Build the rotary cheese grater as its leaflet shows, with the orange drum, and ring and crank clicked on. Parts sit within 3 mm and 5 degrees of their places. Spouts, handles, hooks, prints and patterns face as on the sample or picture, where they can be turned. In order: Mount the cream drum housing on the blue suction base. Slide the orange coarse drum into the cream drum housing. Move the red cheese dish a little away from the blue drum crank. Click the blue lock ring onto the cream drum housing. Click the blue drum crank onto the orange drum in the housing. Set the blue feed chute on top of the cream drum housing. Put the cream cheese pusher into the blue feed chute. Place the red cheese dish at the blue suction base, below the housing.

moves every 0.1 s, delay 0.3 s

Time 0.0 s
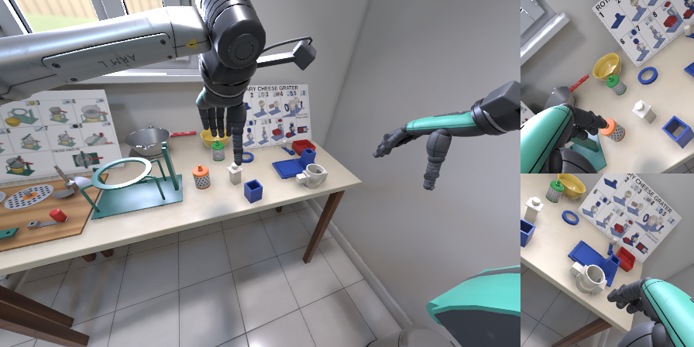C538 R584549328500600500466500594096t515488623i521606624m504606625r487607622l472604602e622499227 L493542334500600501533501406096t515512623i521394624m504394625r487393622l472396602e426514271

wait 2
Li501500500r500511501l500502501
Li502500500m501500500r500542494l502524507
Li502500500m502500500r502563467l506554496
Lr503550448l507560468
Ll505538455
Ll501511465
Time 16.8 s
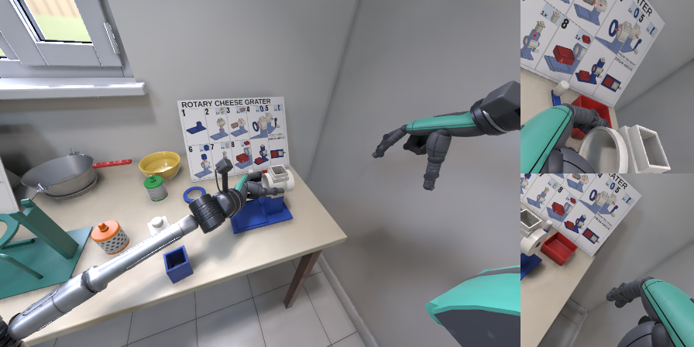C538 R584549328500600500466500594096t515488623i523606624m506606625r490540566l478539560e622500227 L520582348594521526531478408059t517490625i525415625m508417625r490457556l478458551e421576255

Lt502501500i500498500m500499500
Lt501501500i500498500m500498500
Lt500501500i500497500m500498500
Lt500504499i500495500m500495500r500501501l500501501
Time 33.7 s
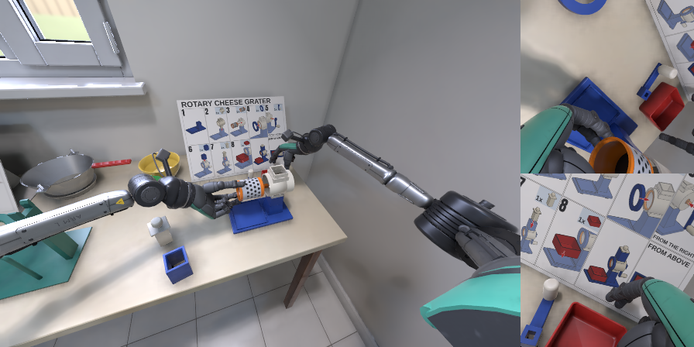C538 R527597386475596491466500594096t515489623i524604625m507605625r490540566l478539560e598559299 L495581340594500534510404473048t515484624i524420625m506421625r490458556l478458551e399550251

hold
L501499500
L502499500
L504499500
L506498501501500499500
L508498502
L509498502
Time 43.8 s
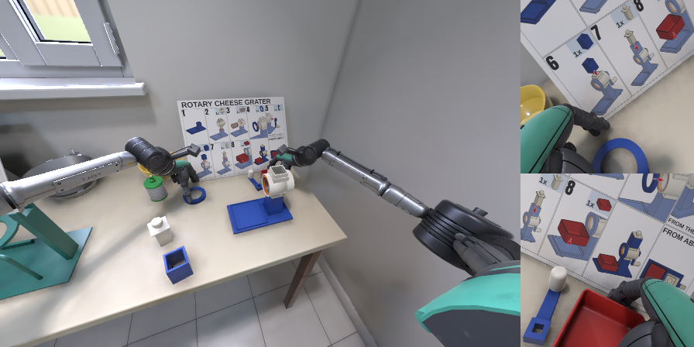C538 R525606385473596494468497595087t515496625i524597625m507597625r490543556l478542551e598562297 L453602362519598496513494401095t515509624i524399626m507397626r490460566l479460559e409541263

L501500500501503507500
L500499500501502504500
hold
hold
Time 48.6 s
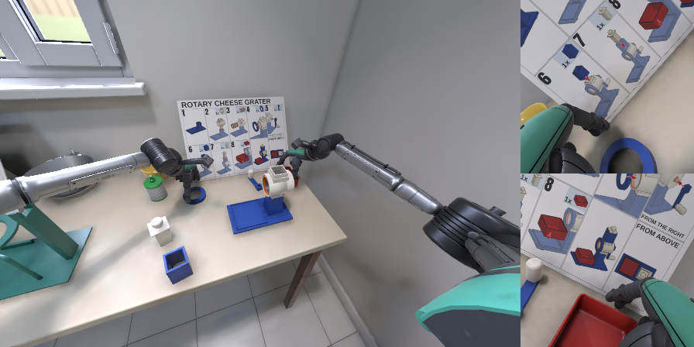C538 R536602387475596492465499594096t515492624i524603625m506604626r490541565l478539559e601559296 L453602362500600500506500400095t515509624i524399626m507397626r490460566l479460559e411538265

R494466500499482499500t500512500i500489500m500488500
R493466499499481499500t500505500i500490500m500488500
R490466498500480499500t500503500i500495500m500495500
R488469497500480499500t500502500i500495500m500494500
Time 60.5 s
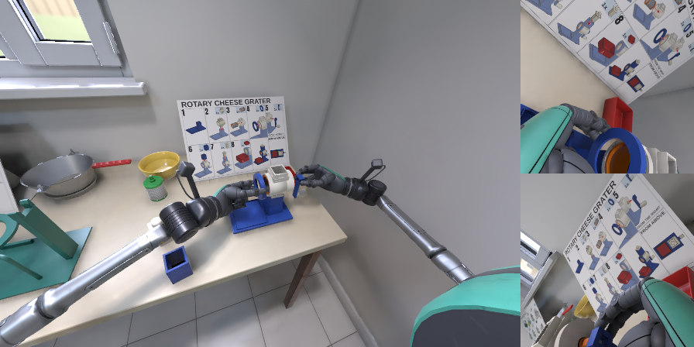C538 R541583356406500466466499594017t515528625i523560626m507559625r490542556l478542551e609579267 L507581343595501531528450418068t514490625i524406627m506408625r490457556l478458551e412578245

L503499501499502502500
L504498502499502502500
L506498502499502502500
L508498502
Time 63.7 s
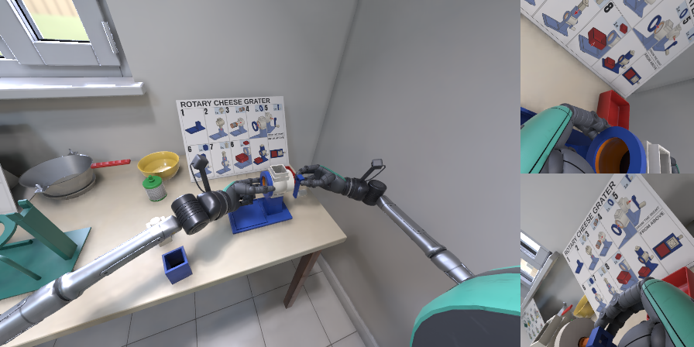C538 R541583356406500466466499594017t516528625i523560626m507559625r490542556l478542551e609579267 L513581345596505528527449418068t515491625i525407627m505409625r490457556l478458551e415576250

hold
Lt503461491i498518501m501523497
L500500500t501486499i499506501m500508500
Lt500501500i500499500m500499500
Lt500501500i500499500m500499500
L498500499500499499500t500501500i500499500m500498500
L495500499t500501500i500498500m500498500
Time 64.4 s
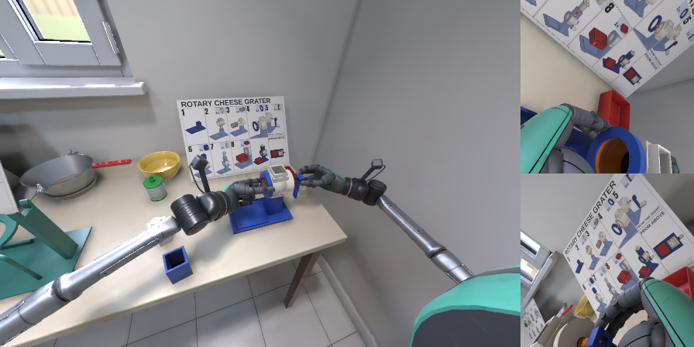C538 R541583356406500466466499594017t516528625i523560626m507559625r490542556l478542551e609579267 L513581345596505528527450418069t514491625i525406627m505408625r490457556l478458551e415576250

R499499499 L492499498501498498500t500504499i500496499m500495500r500501501l500501501
R498499499 L490499498501497497500t501510499i499494498m501492500r500501504l500500503
R496499499500500501500 L491501498501497497500t501510499i499494498m501495500l500501504
R495499499500499502500 L493500499501498498500t501495501i499496499m501504500r500501508l501502507
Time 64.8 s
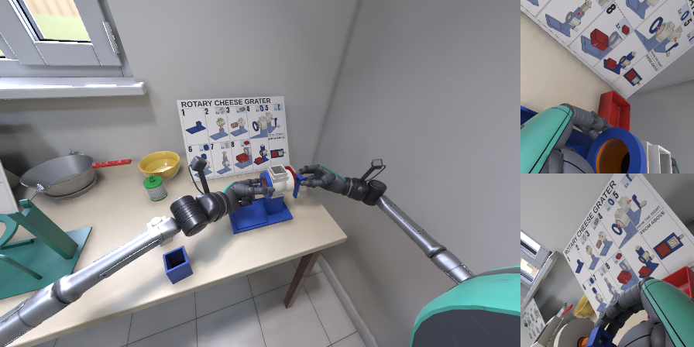C538 R541583356406500466466499594017t516528625i523560626m507559625r490542556l478542551e609579267 L512581345596504529527449418075t514494624i525403627m505405625r490457556l478458551e414576249

R494499499 L496500499t500485501i500503499m501512500
R493499499501499501500 L497499500i500508499m501512500r500501505
R492500498 Lt500491500i500509499m500512500
R492500497 L500500500t500497500i500509499m500511500
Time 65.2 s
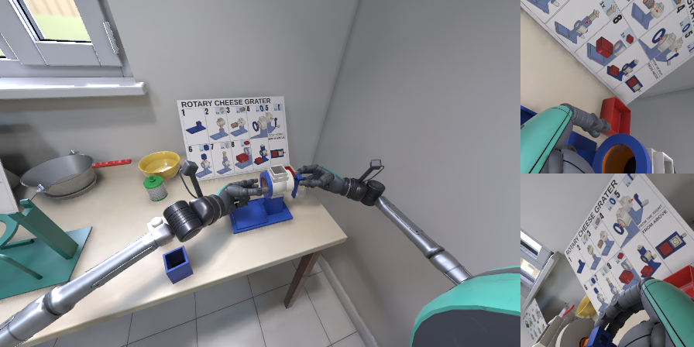C538 R540582355406499466466498594017t516528625i523560626m507559625r490542556l478542551e609580267 L508581344595501532528449418087t515502624i524400626m506400625r490459561l478460556e414579246

R493500497 L501500500t500498500i500512500m500505500
R494499498 Lt500501500i500501500m501500500
R496500499 Lt500488498i500504500m500505499r500500499l500500499
R498500499 L501499500t500500499m500502500r500499500l500501500
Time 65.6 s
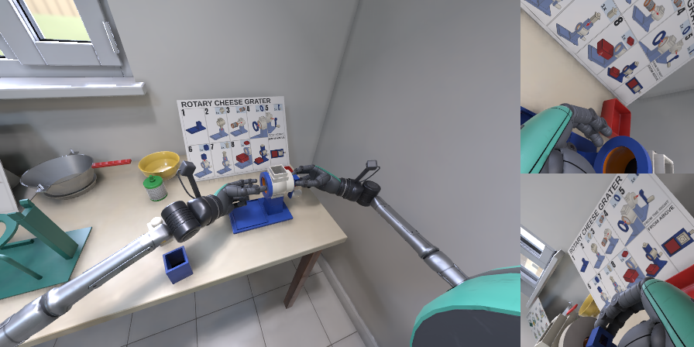C538 R537582355406498465465497594017t516528625i523560626m507559625r490542556l478542551e607581267 L508581344595500532528450418058t515487625i523411625m506417625r490460566l479461559e413578246

Lt500494500i500506500m499505500r500500499
R499499499 Lt500505501i500503500m500499501r500500501l501500501
L500500500m500499500
hold
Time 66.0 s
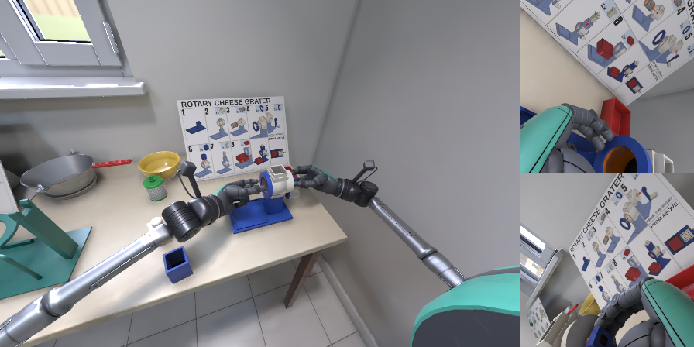C538 R535582354406498465465497594017t516528625i523560626m507559625r490542556l478542551e607582267 L508581344595500532528450418047t515481624i523417625m506421625r490460566l478461559e413579246

Lt500502500
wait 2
Rt503534487i498484494m498484493l500500501 L502499500
Rt505541481i497480492m498480490 L503499501
R499500499t505542480i496480491 L505500501
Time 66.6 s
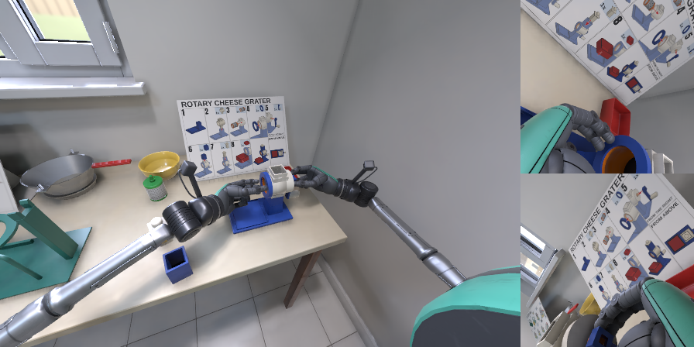C538 R535582354406498465465497594017t516528625i523560626m507559625r490542556l478542551e607582266 L508581344595500532528450418050t515486625i523420625m506420625r490460567l479461560e413579246

R497500499t505543479l501500500 L506500502
R495499498i496481492m496479489 L508500502
R492500497i497480491 L511500502
R490500496 L512500502
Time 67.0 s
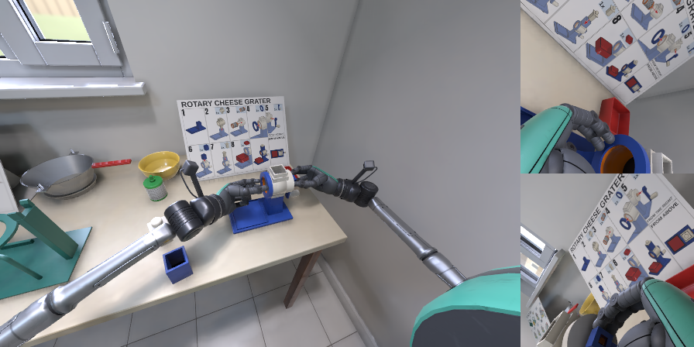C538 R535582354406498465465497594016t516528625i525559625m509559625r490543556l478542551e607582266 L509581345595500533528450418051t515486625i523421625m506420625r490460567l479461560e414579246

R487499495 L513500502i500498501m500497501
R486499494 Lt499497500i501497501m500497502
R485500494 Lt499496500m500496502
R485501494 Lt499496500i501497501
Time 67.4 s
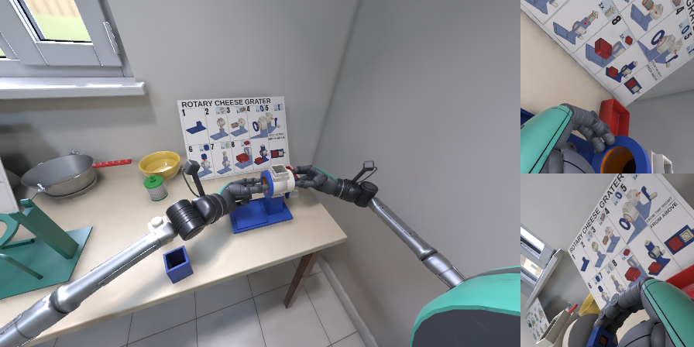C538 R535582354406498466466497594015t515528625i523558625m508559625r490543556l478542551e607582267 L509581346594500533529450419051t515488624i523422625m506422624r490460567l479461560e415579247

R485501493 Lt499495500i501496501m500495502
hold
R485501494 Lt499495500
Li501496500
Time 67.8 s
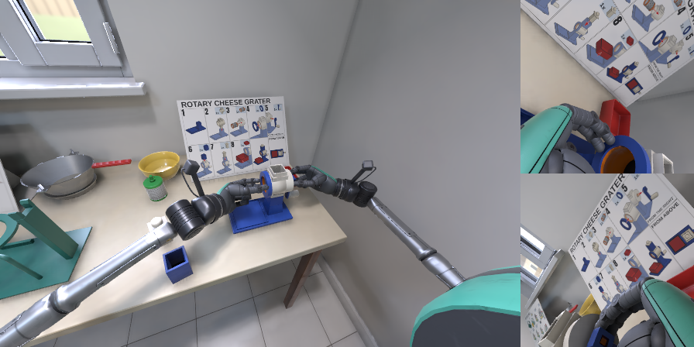C538 R534582354406498466466497594015t515528625i522558625m508558624r490543556l478542551e607582267 L509581346594501534529449419051t516488624i523422625m506422625r490460567l479461560e415579247

Ri497480491m497481490 Lt499495500m500495501
Rt505541481i498481492m497483491 Lt499494500i501495500
R487501494t504537485i500483494m498485493 Lm500494502
R488501495t504534487i500485495m497487495 L512500501
R492499496t502532488i497487495m496488495 L509500500
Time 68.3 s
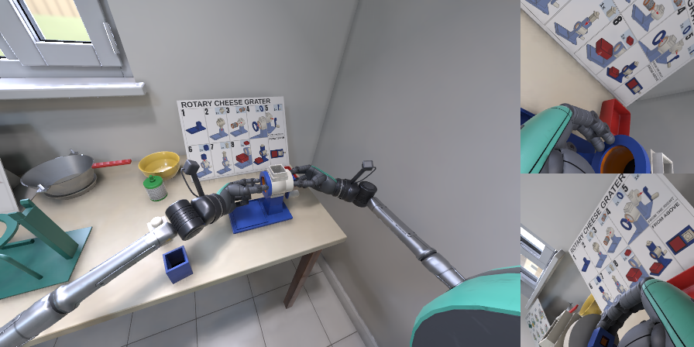C538 R534582354406498466466497594015t515527625i519558625m507557624r490543556l478542551e607582267 L509581346594501533529449419051t515487624i523421625m506421625r490460567l479461560e415579247

R495500497t502530489i498488495m497488495 L506500499i501496501
R499501499t502529490m499488495 L502500499
R502501500t502528491i497488496m499489496 L498500498i500501500
R503500501t502527491i497489496 L496501498i499499500m500498501
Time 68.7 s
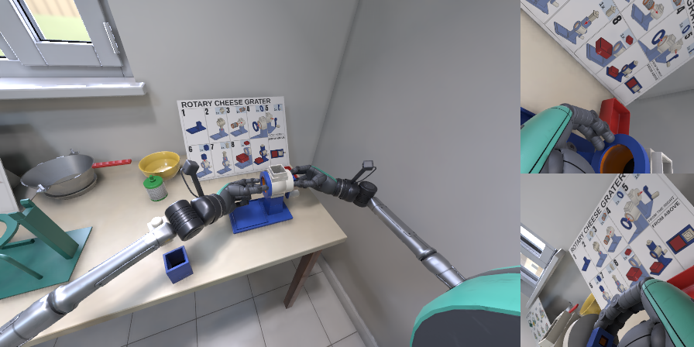C538 R534582354406498465465497594016t516527625i524558625m507558624r490543556l478542551e607582267 L509581345594500533529450419052t515486624i524418625m506420625r490460567l479461560e414579247

R503500501m499489495 L495501499t500494500i499501500m500505499r500500498l500500499
R502499501t502526491 Lt500503500i500503500m500504499r500500499l500500499
Ll500501500
Rt502525492 Ll500500501
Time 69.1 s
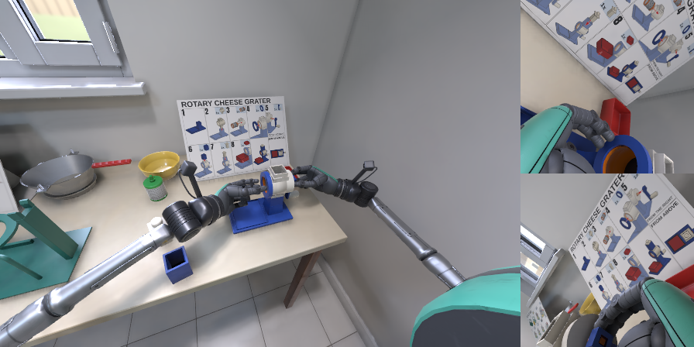C538 R535582354406498465465497594017t516528625i523559626m507559626r490543556l478542551e607582266 L508581344595500533528449418051t514482624i524417626m506416627r490460567l479461560e414579246

hold
Rt502523493i499489496m499489495
R500500500499500500500t501519495i499491497m499491496
R500500499t501517495i499493497m499492496
R499499499498500500500t501516496i499494498m499493497
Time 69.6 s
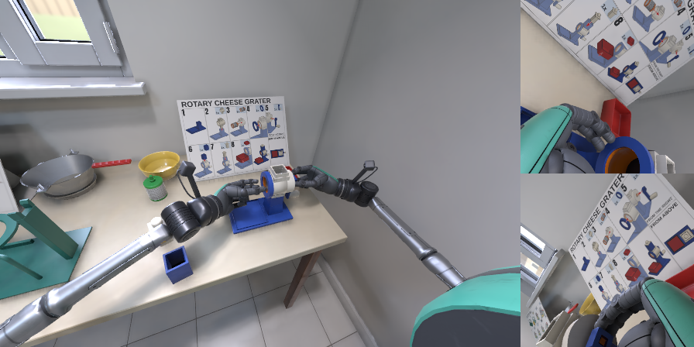C538 R535582354406498465465497594017t515527625i523559626m507559625r490543556l478542551e607582266 L508581344595500532528450418050t514485624i524420626m506420626r490460566l479461560e413579245

R498499499497500499500t501514496
Rt501513497m499494497e505495500
R499500499498500499500t501512497i499494498
R499500499499500500500
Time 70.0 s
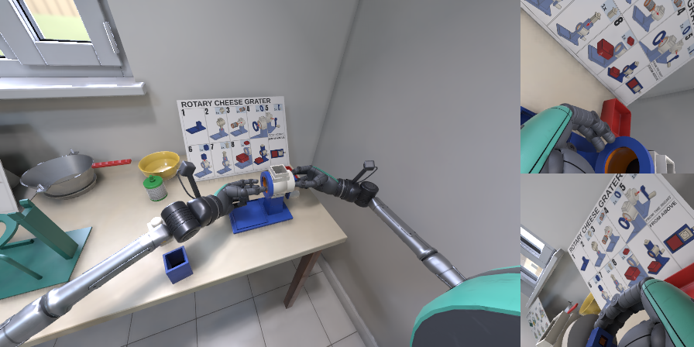C538 R535582354406497465465499594017t515527625i523559626m507559625r490543556l478542551e607582266 L508581344595500532528450418051t514486624i524420626m506420626r490460566l479461560e413579245

Ri499495498m500494498
hold
Rt500511498
Rt500508498i500496499m499496498
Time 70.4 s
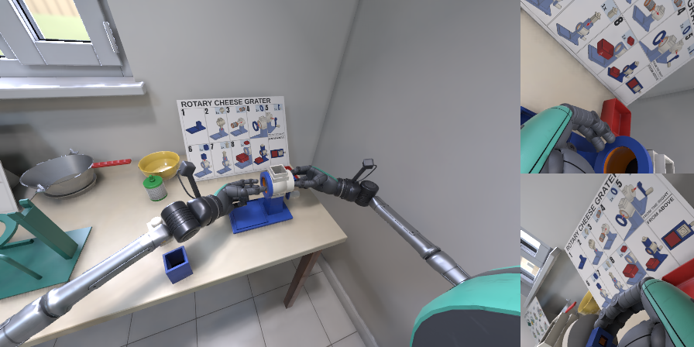C538 R534582354406498465465502594018t516527625i523559626m506559625r490543556l478542551e609580266 L508581344595500532528450418051t514486624i524420626m506420626r490460566l479461560e413579245

Rt500503500i500499500m500498500
Rt500499500i500501500m500501500
Ri500501500m500501500
Rt500499500i500502500m500502500
Rt500498500i500503500m500503500
Rt500495500i500507500m500507500r500499501l500499501
Rt500494500i500510500m500510500r500499504l500500503
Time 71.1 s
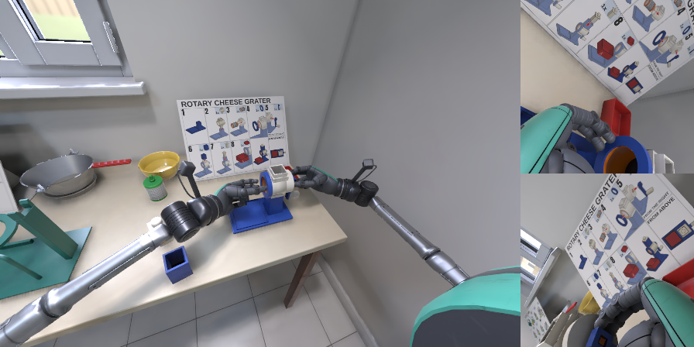C538 R534582354406497465465502594021t516525625i524561626m507561625r490543556l478542551e609580266 L508581344595500532528450418051t514486624i524420626m506420626r490460566l479461560e413579245

Rt500498499l500498505
Rr500499507l500499503
Rl501498504
Rt500501500r500499505
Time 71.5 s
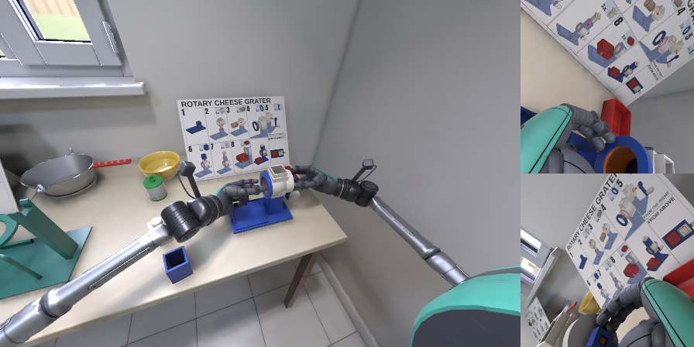C538 R534582354406497465465502594035t515520625i524569626m507569626r490541559l478541553e609580266 L508581344595500532528450418051t514486624i524420626m506420626r490460566l479461560e413579245

Rr500500502l501499503
Rr500500501
hold
hold
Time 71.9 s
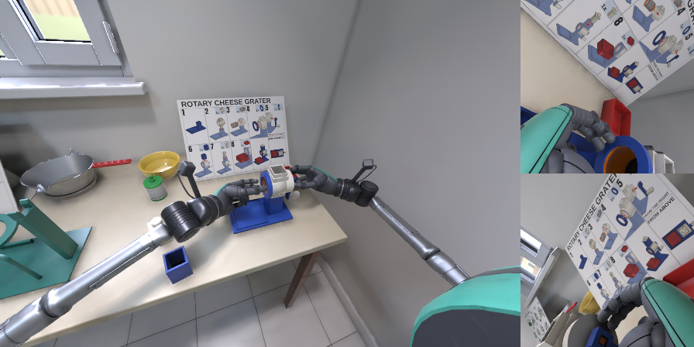C538 R534582354406497465465502594036t516521624i524572626m507572626r490540566l479539558e609580266 L508581344595500532528450418051t514486624i524420626m506420626r490460566l479461560e413579245

R502500501 L498499499
R504499501501500499500 L495497498
R507498502503499499500 L489493496
R508497502505498498500t499498500i500502500m499503500 L483488494t501503500i500498499m500498499
R510494501507498497500t499492500i500508500m499508500 L477482492t501509500i500492499m500492499
R511491500509497496500t500487500i500513500m500513500 L472477490t500514500i500487500m500487500
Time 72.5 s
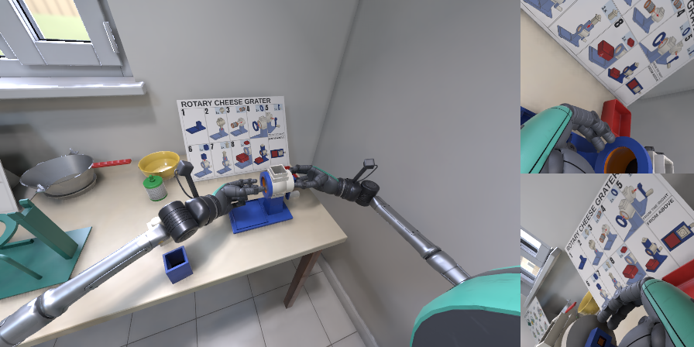C538 R535582354406498465465501594035t516522624i524572626m507572626r490540566l479539559e609580266 L506580344595500532528450418051t514486624i524420626m506420626r490460566l479461560e412578245

R511487497512495495500t500487500i500513500m500513500 L467471488t500517500i500484500m500484500e469472486
R509484495515494494500 L463465487t500513500i500488500m500487500
R505481491516494493500 L462462487
R502478488515493493500 L462461486
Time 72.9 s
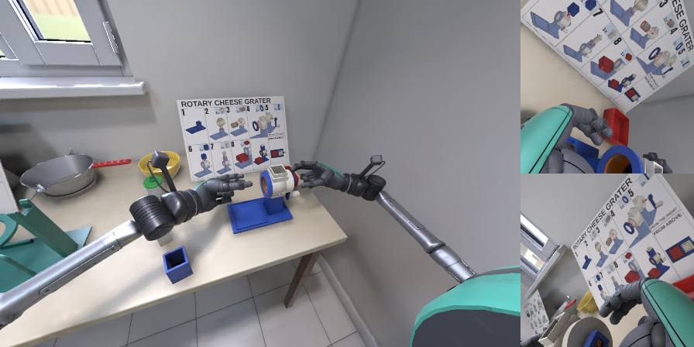C538 R540580354408507462461492592055t515512625i524582626m506582626r490540566l479539559e609579268 L496572340594500533528450418072t515496624i524409625m506410625r490460566l479461560e404573241

R499477485515492493500 L462460486
R496476483516492493500e510487501 L462461487
R492477481515492493500 L462462487
R489478479515492492500 L464463487
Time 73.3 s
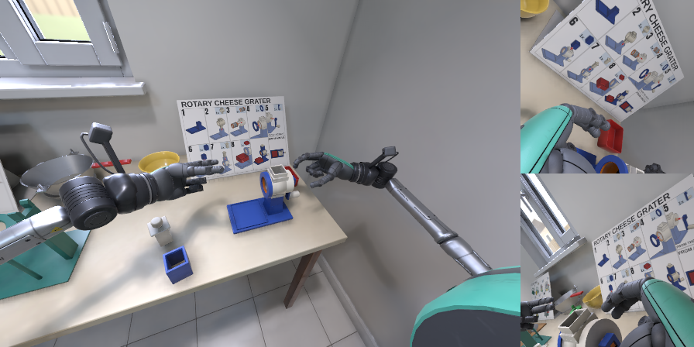C538 R542573350413525457451477584067t515506624i524588626m506588626r490540566l479539559e612575269 L480556334594500533529450419092t515507624i524400625m506400625r490460566l479461560e391559233

R486480478515492492500 L467466488
R482483476515491493500 L472471490
R478485476514491493500 L478477493
R475488475514491493500 L484482495
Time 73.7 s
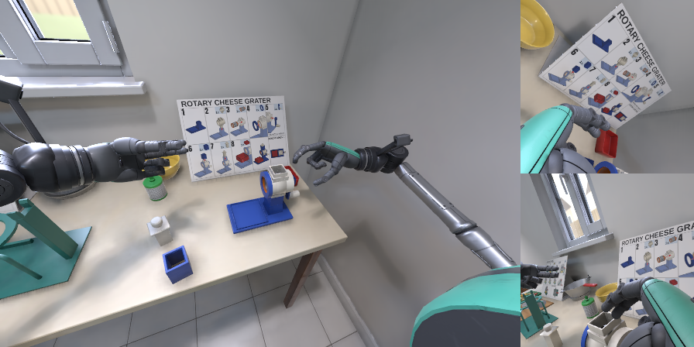C538 R539564342422545455439465571067t515506624i524588626m506588626r490540566l479539559e616570269 L464540329594501533529450418092t515507624i524400625m506400625r490460566l479461560e384547222

R472491475514490493500e502490507 L489489497
R469494474514490493500e501489509 L494494498
R467496474514490493500e500489511
R465500474514490494500e497491514
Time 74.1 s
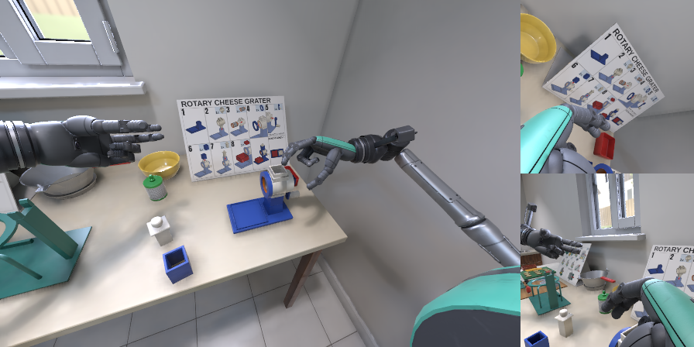C538 R530559331434562457427459554067t515506624i524588626m506588626r490540566l479539559e617567270 L456531325595501533528450418092t515507624i524400625m506400625r490460566l479461560e382542215

R463503475514490494500e493494518
R461505476514490494500 L500500500
R460508477514490494500
R459511477514490494500
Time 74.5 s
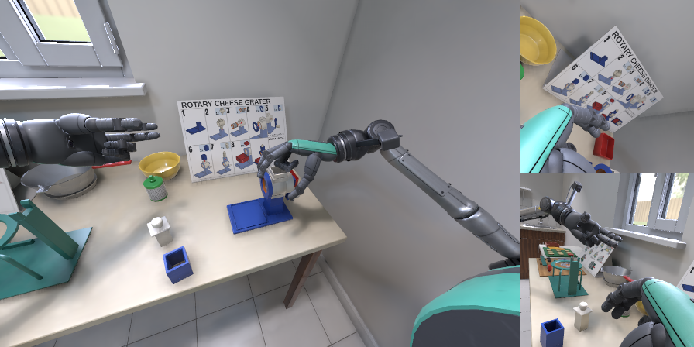C538 R516559321447576462416458533067t515506624i524588626m506588626r490540566l479539559e617562276 L454531325595500532528450418092t515507624i524400625m506400625r490460566l479461560e382542215

R459513478514490494500
R460515479514490494500
R460517480514490494500
R461519481514489495500
